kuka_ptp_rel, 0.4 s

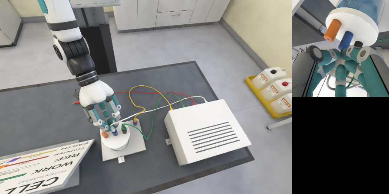R joints -4 41 116 -26 -23 -55, 686 84 1009, 67 21 -71, -4 97 26, 14, tips 0 -15 147, 14 -5 147, 9 12 147, -9 13 147, -15 -6 147. Torso joints 835. Base. Camera 853 133 1444, -48 18 -86, 25 97 6

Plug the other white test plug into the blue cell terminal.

PTP_REL {A1 0.01, A2 0.86, A3 -0.34, A4 0.49, A5 -0.46, A6 -0.54}
GRIP(14.1)
SET_ring({ring_x 0.0, ring_y -1.0, ring_z -0.2})
SET_little({little_x 1.0, little_y 1.1, little_z -1.0})
